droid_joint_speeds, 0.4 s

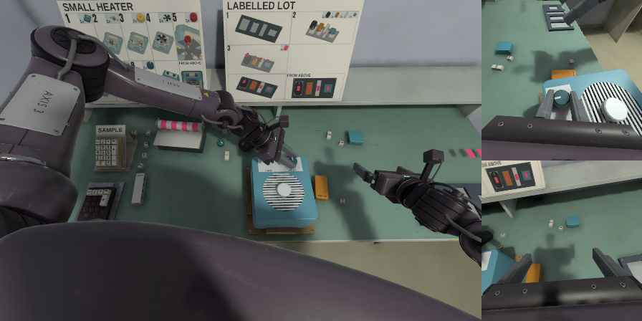R joints -30 54 10 128 -28 -35 -114, 479 -294 179, 76 12 -64, 15 -99 0, 110. L joints 88 28 -124 92 -9 19 -111, 479 -60 133, -2 -76 -64, -100 2 0, 28. Torso joints 806. Base. Camera 119 15 701, 49 12 -86, 24 -97 0

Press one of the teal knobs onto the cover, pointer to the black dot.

[0.00, 0.00, 0.00, 0.00, 0.00, 0.00, 0.00, 0.00, -0.02, -0.02, -0.01, -0.02, 0.01, -0.01, -0.02, 1.00, 0.000, 0.000, 0.000, 0.000]
